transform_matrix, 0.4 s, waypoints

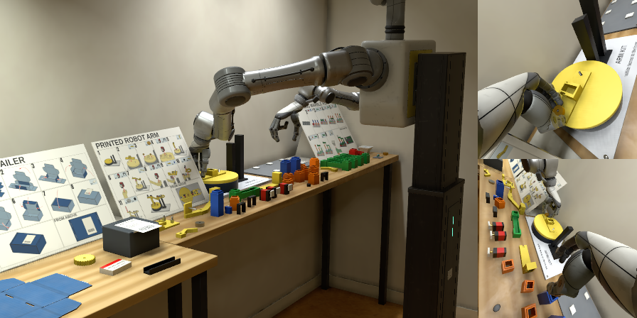R 529 -87 191, 0 0 -100, 74 67 0, 53, tips 13 16 134, 26 85 136, 7 85 136, -11 44 71. L 701 240 86, 0 0 -100, -83 56 0, 21, tips 16 -32 134, 25 -69 135, 6 -71 135, -11 -45 63. Base. Camera -758 2058 604, 57 -80 -20, -82 -58 0
right matrix: -0.669 0.743 0.001 0.529 0.743 0.669 0.001 -0.087 0.001 0.001 -1.000 0.191; gripper: 0.053; thumb: 0.013 0.016 0.134; index: 0.026 0.085 0.136; middle: 0.007 0.085 0.136; ring: -0.011 0.044 0.071
left matrix: -0.564 -0.826 -0.001 0.701 -0.826 0.564 0.003 0.240 -0.002 0.002 -1.000 0.086; gripper: 0.021; thumb: 0.016 -0.032 0.134; index: 0.025 -0.069 0.135; middle: 0.006 -0.071 0.135; ring: -0.011 -0.045 0.063
base: 0.000 0.000 0.000

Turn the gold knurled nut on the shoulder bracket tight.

right matrix: -0.669 0.743 0.001 0.528 0.743 0.669 0.001 -0.087 0.000 0.001 -1.000 0.191; index: 0.026 0.086 0.136; middle: 0.006 0.086 0.136; ring: -0.011 0.044 0.070
left matrix: 0.180 -0.984 -0.003 0.702 -0.984 -0.180 0.001 0.240 -0.001 0.003 -1.000 0.086; gripper: 0.020; thumb: 0.016 -0.034 0.133; ring: -0.011 -0.045 0.062
